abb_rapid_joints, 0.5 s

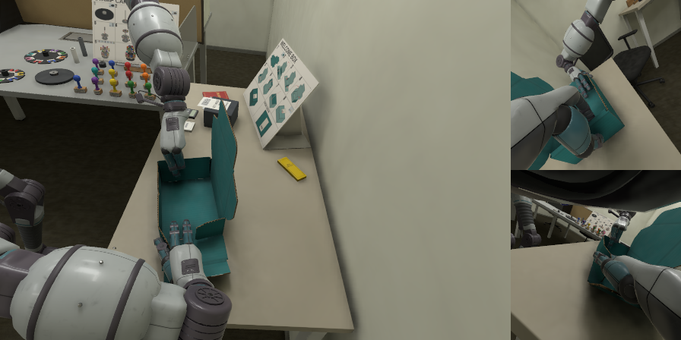R joints 77 28 -42 32 99 -98 -106, 769 -316 717, -15 26 -95, -16 95 28, 33, tips 73 128 92, 38 178 118, 6 185 131. L joints 110 33 -115 94 99 -22 -32, 713 -18 795, 12 -5 -99, -17 98 -7, 3, tips 22 -42 151, 24 -75 153, 9 -55 80. Torso joints 463. Base. Camera 871 -649 1384, 9 74 -67, 99 -2 11
T_ROB_R: MoveAbsJ [77.2,28.0,-41.6,32.3,99.3,-97.7,-106.4], vmax, fine, tool0;
T_ROB_R: g_MoveTo 33.2;
T_ROB_R: Set_thumb [72.6,128.2,91.5];
T_ROB_R: Set_index [38.0,178.2,118.4];
T_ROB_R: Set_middle [6.4,185.4,131.2];
T_ROB_L: MoveAbsJ [109.8,32.9,-114.9,93.7,99.5,-22.4,-31.6], vmax, fine, tool0;
T_ROB_L: g_MoveTo 2.7;
T_ROB_L: Set_thumb [22.1,-42.3,151.4];
T_ROB_L: Set_index [23.9,-75.3,153.3];
T_ROB_L: Set_middle [8.9,-55.3,79.9];
Set_torso [462.9];
Set_base [0.0,0.0,0.0];

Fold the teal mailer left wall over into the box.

T_ROB_R: MoveAbsJ [76.9,32.6,-41.5,45.1,101.9,-98.0,-97.0], vmax, fine, tool0;
T_ROB_R: g_MoveTo 31.5;
T_ROB_R: Set_thumb [69.7,129.3,91.6];
T_ROB_R: Set_index [38.0,177.0,120.0];
T_ROB_R: Set_middle [6.5,189.1,125.8];
T_ROB_L: MoveAbsJ [109.2,32.7,-114.8,93.4,99.6,-22.2,-32.0], vmax, fine, tool0;
T_ROB_L: g_MoveTo 0.0;
T_ROB_L: Set_thumb [24.5,-63.5,143.5];
T_ROB_L: Set_index [26.3,-57.3,146.3];
T_ROB_L: Set_middle [8.8,-55.3,78.7];
Set_base [0.1,0.0,0.0];
